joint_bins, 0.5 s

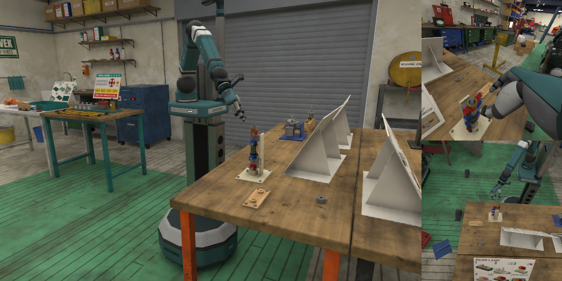R joints -60 28 106 -1 46, 348 567 262, -22 48 -85, 91 42 0, 25, tips 15 19 125, 15 74 126, 6 43 74. Torso joints 686. Base. Camera 1346 1147 471, -77 -58 -26, -60 80 -2

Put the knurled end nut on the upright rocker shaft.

128 128 128 128 128 65 128 128 128 128 128 128 128 128 128 128 146 128 135
